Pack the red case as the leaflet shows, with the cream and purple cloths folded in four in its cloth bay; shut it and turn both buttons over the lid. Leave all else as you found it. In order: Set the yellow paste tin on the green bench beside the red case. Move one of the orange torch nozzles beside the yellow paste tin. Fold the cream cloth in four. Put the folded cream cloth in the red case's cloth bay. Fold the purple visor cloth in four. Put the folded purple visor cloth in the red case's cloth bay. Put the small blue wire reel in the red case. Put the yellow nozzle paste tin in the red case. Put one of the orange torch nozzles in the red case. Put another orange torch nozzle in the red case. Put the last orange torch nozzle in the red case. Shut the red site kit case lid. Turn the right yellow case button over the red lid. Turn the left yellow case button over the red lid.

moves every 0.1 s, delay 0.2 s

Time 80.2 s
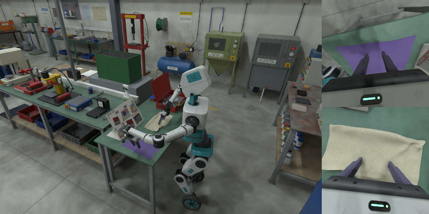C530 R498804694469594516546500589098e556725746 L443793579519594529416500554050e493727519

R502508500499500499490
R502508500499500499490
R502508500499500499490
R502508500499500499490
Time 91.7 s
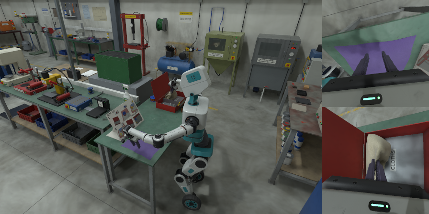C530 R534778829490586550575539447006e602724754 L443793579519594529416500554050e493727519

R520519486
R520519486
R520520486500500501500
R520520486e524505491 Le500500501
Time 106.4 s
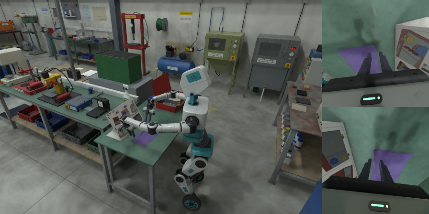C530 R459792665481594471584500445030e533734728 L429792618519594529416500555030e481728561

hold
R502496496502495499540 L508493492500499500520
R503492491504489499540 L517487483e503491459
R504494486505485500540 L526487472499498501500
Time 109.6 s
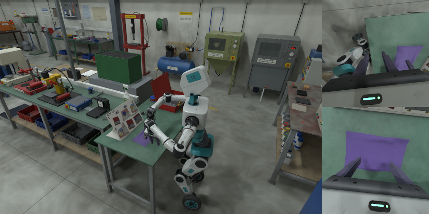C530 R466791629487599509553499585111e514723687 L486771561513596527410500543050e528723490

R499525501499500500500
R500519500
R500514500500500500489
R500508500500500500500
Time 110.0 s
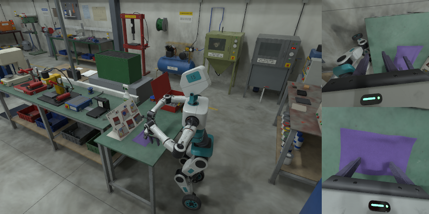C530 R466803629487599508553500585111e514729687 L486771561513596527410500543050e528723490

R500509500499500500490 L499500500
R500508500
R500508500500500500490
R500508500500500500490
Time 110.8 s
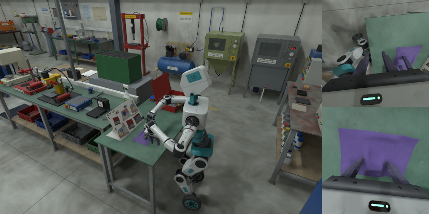C530 R466805629488599507553500585091e514730687 L486771561512596527410500543050e528723490

R501509500500500500490
R501508501
hold
R500508501500500500490
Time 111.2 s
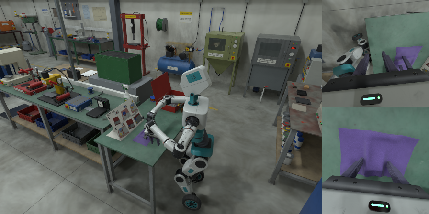C530 R466805629488599508553500585086e514730687 L486771561512596527410500543050e528723490

R500509500500500500490
R500508500500500500490
R500508501500500500490
R501508501500500500490
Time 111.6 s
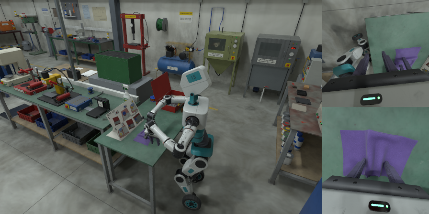C530 R466805629487599508553500585064e514730687 L486771561512596527410500543050e528723490

R501509501500500500490
R500508501500500500490
R500508501500500499490
R500508500500500500490
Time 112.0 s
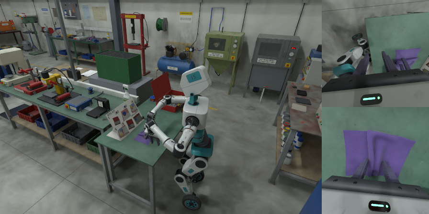C530 R466805629487599508553500585044e514730687 L486771561512596527410500543050e528723490

R501508501500500500490
R501508501500500500490
R501508501500500499490
R501508500500500500490
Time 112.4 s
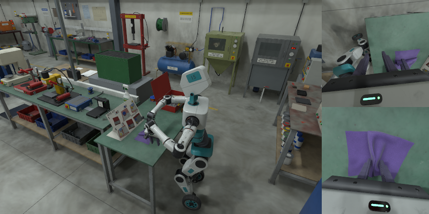C530 R466805629487599508553500585026e514730687 L486771561513596527410500543050e528723490

R501506500500500500490
R501499501500500499492
R501492501500500499492
R500485500
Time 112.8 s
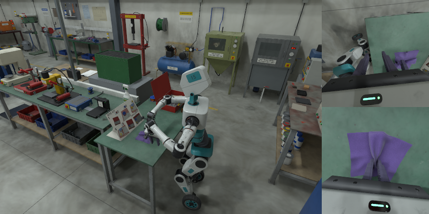C530 R466805629488599507553500585008e514730687 L486771561513596527410500543050e528723490

R500483499
R500489500
hold
R500500500500500500495
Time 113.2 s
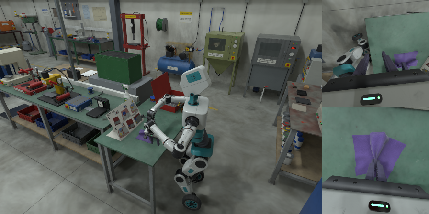C530 R466799629488599507553500585006e514727687 L486771561513596527410500543050e528723490

hold
R500500500
hold
R499497500
R499483500500499501500
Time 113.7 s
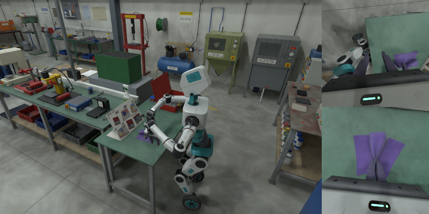C530 R466799629488599507553500585005e514727687 L486771561513596527410500543050e528723490

R500468500
R501458502
R502454506501501500500
R506458516501504500500
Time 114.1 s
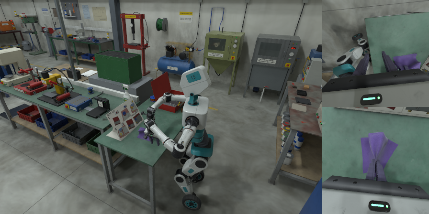C530 R466789629487599507552501585005e515723688 L486771561513596527410500543050e528723490

R510466528500507501500
R512476539499509502500
R514484544499510501500
R515490546500511501500
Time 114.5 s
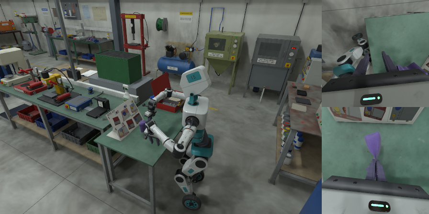C530 R469772638485599508558502581005e517713695 L486771561513595527410500543050e528723490

R514491546500511501500
R515490546500511501500
R515490546500511501500
R515491546500511502500
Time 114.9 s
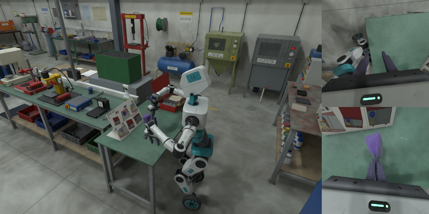C530 R475767658484598510570505571005e524711713 L486771561513595527410500543050e528723490

R515491547500511502500
R515490547500511501500
R515490546500511501500
R515490546500511502500
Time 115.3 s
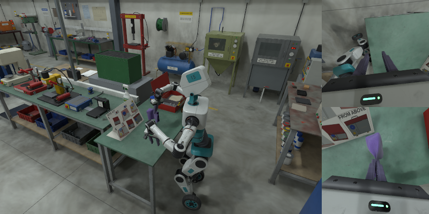C530 R482763679482598512581508559005e536710729 L486771561513595527410500543050e528723490

R515490546500511502500
R514490546500511501500e533500522
R514491546500511501500e534500520
R515491546500511502500e535501518
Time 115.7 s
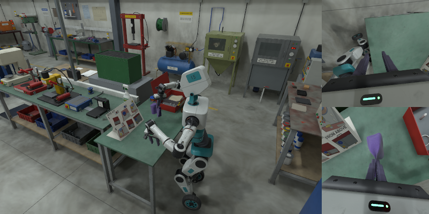C530 R489758699481597514589511545005e550711741 L486771561513595527410500543050e528723490

R516492547500511502500
R515493547500510502500
R515494547500511502500
R515495547500511502500
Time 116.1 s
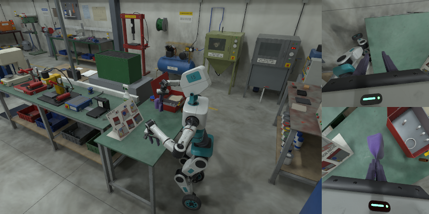C530 R496755719481597516595514530005e565712749 L486771561513595527410500543050e528723490

R515497547500511502500
R515499547500511502500
R515499547500511502500
R516499547500511502500
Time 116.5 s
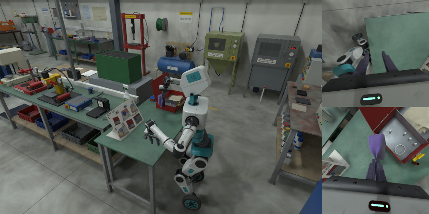C530 R503753742481596519598518512005e582716754 L486771561513595527410500543050e528723490

R516500548500511502500
R515500547500511502500
R515500547500511502500
R515500547501512502500
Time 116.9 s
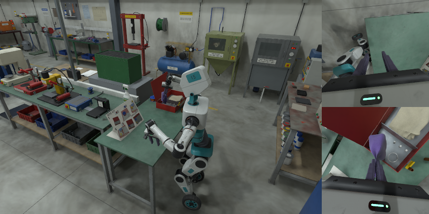C530 R510753760481596520598520497005e590718755 L486771561513595527410500543050e528723490

R516500547501512502500
R515500547500511502500
R515500547500511502500
R515500547500511502500
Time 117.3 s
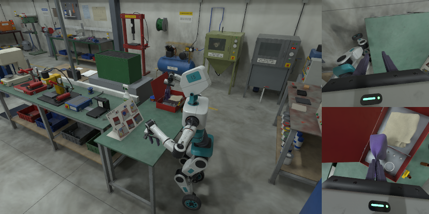C530 R517753781482596523595523481005e596720755 L486771561513595527410500543050e528723490

R516499547501511503500
R515500547501511503500e498497500
R515500548500511502500e494494499
R515499547500511502500
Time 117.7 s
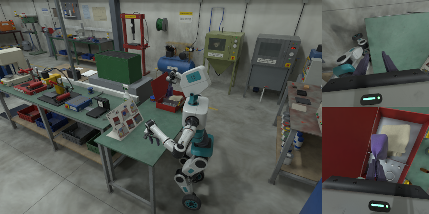C530 R524753802482595525590526465005e597721755 L486771561513596527410500543050e528723490

R515500547501511502500
R512506544501510502500
R508512539502509502500
R502519528502506502500
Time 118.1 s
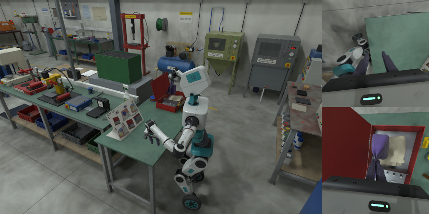C530 R531753822484595527582528451005e592718755 L486771561513596527410500543050e528724490

R497525518502503502500
R493528510502501502500
R493530506502501502500
R495530502501500502500
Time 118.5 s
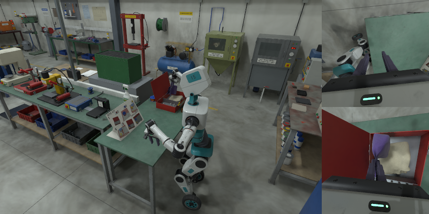C530 R532763833483594530578531445005e586718754 L486771561513596527410500543050e528724490

R499530500501500502500
R505528497501500503500
R510527492501500503500
R515524489501500503500
